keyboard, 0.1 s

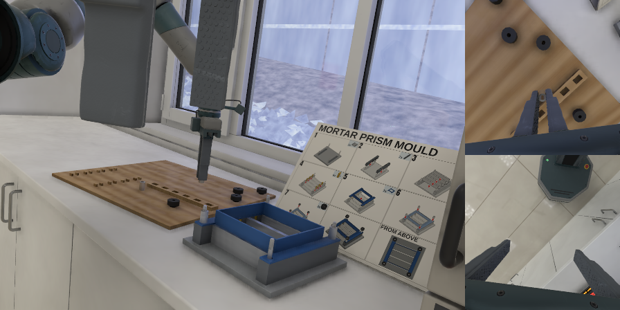R -30 14 233, 0 100 0, 21 0 98, 128. L -50 283 1125, 0 100 0, 26 0 -96, 14. Base. Camera 361, 2 19 98, 99 -13 0

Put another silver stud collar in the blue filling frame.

L> d16 r14 s17 q3 x14
